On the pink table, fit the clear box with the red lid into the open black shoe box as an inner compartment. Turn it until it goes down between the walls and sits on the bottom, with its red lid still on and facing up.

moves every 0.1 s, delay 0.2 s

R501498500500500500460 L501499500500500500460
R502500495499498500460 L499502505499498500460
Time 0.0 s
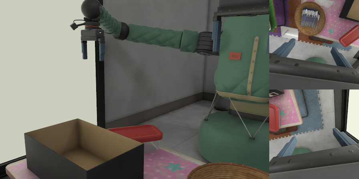C512 R453521517500600500426500567110e479483640 L562507392500600500426500567110e687468403

R504503487498495501460 L495506512498495501460
R505507477497491501460 L490512522497491501460
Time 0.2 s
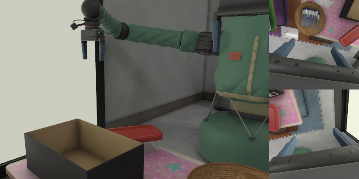C512 R453522516500600500425500566093e479484639 L562507393500600499425501566108e687468403

R507510467496488501460 L486518531496488501460
R508513462495486501460 L483522536495486501460e480502502
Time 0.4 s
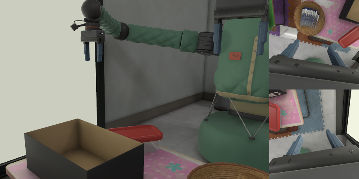C512 R454523512500600498421501562053e478484636 L560510397500600497421501562069e686468403

R510514460495485501467 L481523539495485501460e477501503
R509513461494485502500 L482521539495485502471e474501504
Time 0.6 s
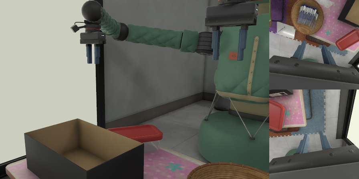C512 R456527503500600494415503553013e477485630 L556515405500600493415503553029e682468404

R510513459494484502500 L482522539495484502500e471502505
R509513460494484501500 L482521538495484502500e469502506
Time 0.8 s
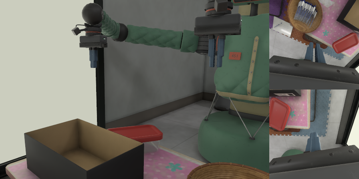C512 R457530495499599490410504543000e476487625 L551520414500599489410504543000e677468405

R509513460494485501500 L482522539495485501500
R509514460494485502500e499510466 L482523539495485501500
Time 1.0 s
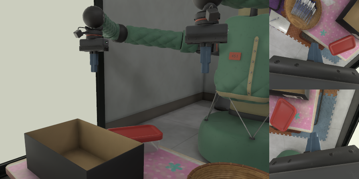C512 R460534484501599485404505528000e476488619 L546526424500599484404505528000e672467406

R510515460494485502500e500509466 L483522538495485502500
R510515460494484501500 L483523538495484502500
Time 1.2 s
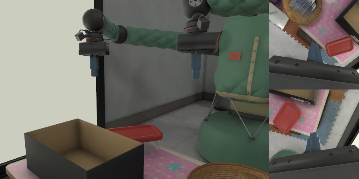C512 R461537477501598482402505520000e476490612 L543530430501598482402505520000e665467408

R509517461494484501500 L483525539495484501500
R509519463495485502500 L483526536495485501500
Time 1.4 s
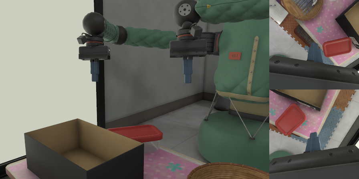C512 R463540468503597478400505508000e476492606 L540536439503597478400504508000e657467410

R510521463494485502500 L484529536495485502500e458509516
R509524466494485501500e504518472 L486531532495485502500
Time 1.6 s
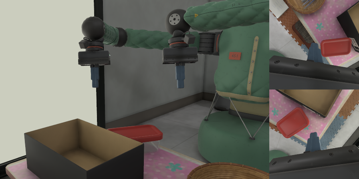C512 R465545460505597475400504496000e476495599 L536541447505597474400504496000e649469413

R507526472494485501500 L488532528495485502500
R505524479495487502500 L492531520495487501500
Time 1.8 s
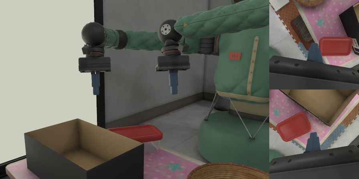C512 R466551453507596471401503485000e477498594 L532549454507596471401502485000e641470417

R504521488496490501500 L496525512496490501500e476514508
R503513496498494501500 L499516505498494501500e487511503
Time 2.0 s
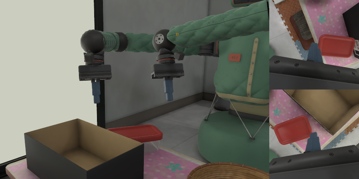C512 R467557448509595469403501474000e477502590 L530556458509594468403501475000e634474419

Le494508501
R501500500
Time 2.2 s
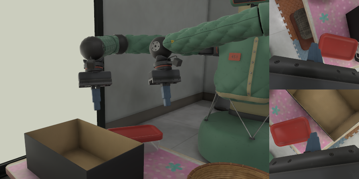C512 R468560446510594468405500469000e478503590 L530560460510594467405500469000e632475420

hold
hold
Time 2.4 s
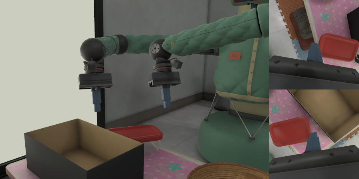C512 R468561446510594468405500469000e478503590 L530560460510594467405500469000e632475420

L501499500
hold
R501497501 L501498500
